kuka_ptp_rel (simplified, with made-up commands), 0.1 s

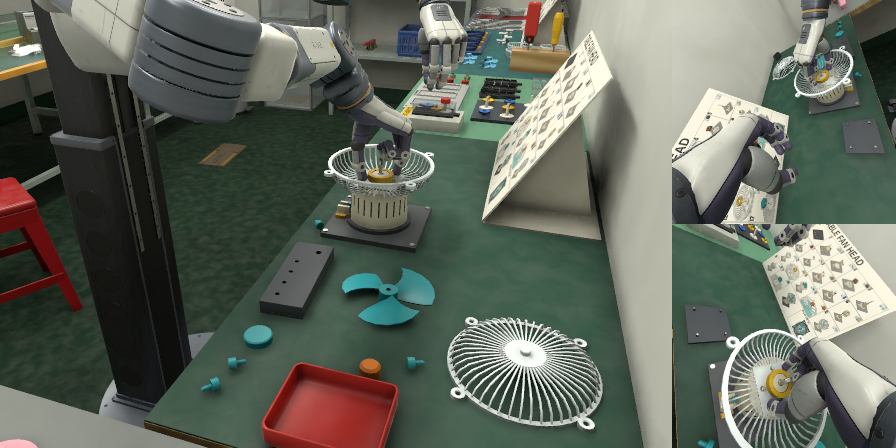R joints 77 33 -102 123 39 -59 59, 429 -1 102, 1 -2 -100, 72 70 -1, 31, tips 15 15 124, 15 78 126, 6 44 74, -10 40 66, -21 39 60. L joints 37 69 -36 117 91 -66 -24, 461 260 191, 0 -1 -100, -50 87 -1, 24, tips 15 -27 124, 24 -66 126, 7 -67 125, -10 -41 66, -21 -39 60. Torso joints 728. Base. Camera 628 -820 459, -28 83 -48, 95 32 0

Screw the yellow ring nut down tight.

R: PTP_REL {A1 3.83, A2 -0.38, A3 -3.48, A4 -1.99, A5 8.34, A6 6.59, A7 -11.42}
L: PTP_REL {A1 0.06, A2 0.04, A3 0.06, A4 -0.04, A5 0.14, A6 -0.08, A7 -0.04}
L: GRIP(24.6)
SET_torso({t1 -0.9})
